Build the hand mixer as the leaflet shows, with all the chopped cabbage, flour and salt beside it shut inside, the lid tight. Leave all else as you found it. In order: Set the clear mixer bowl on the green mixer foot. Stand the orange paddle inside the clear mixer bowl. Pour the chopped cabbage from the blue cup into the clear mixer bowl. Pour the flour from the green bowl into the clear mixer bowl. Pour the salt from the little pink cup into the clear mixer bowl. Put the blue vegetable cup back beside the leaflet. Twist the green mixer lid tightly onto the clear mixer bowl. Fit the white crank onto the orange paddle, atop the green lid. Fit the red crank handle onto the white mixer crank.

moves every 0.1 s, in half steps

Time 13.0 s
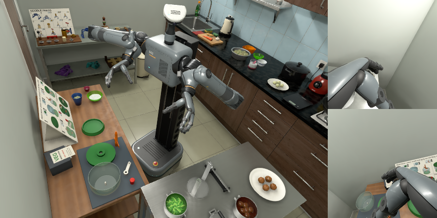C541 R455667482522559422403507477096t517487622i529606623m506607625r482607621e404644583 L522657407434559454441498581096t517513622i529394623m506393625r482393621e612673473

B521498445
B520498450
R503498501 L503498501 B518498455
L503500501 B515498462
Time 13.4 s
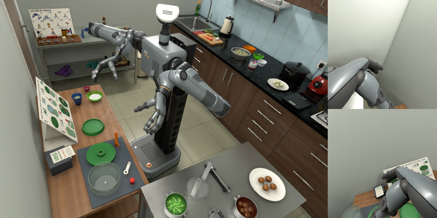C541 R436666489510559420400507493096t517487622i529606624m506607625r482607621e401644597 L489657404427559465455498589096t517513622i529394623m506393625r482393621e589673455

B512498468
B509499475
R504500500 L505498502 B507499481
B505499487
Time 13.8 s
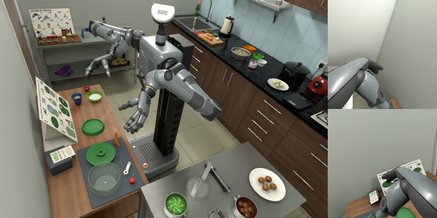C541 R427667494504559419400507501096t517487622i529606623m506607625r482607621e400645604 L474657405425559470462498592096t517513622i529394623m506393625r482393621e577673448

R502500499 L504500498 B502499492
hold
hold
hold
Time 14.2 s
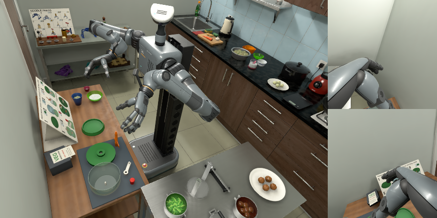C541 R426667494503559419400507502096t517487622i529606623m506607625r482607621e400645604 L472657405425559471463498593096t517513622i529394623m506393625r482393621e576673447

hold
L498500501
hold
hold
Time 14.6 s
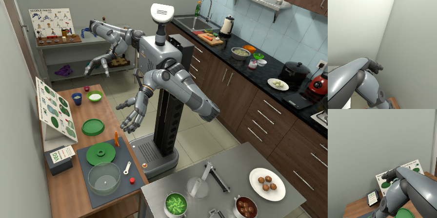C541 R425667495502559419400507502096t517487622i529606623m506607625r482607621e400645605 L471657405424559472463498593096t517513622i529394623m506393625r482393621e575674447

hold
R491508510503498501500 L497516493501502497500t500499501i500501501m500502500r500502500 B500500500
R477518523504498500500 L490536482501506493500t500493502i499507501m500507500r501507500
R462528538507496501500 L482558473500510489500t500489501i499511501m500512500r501512500
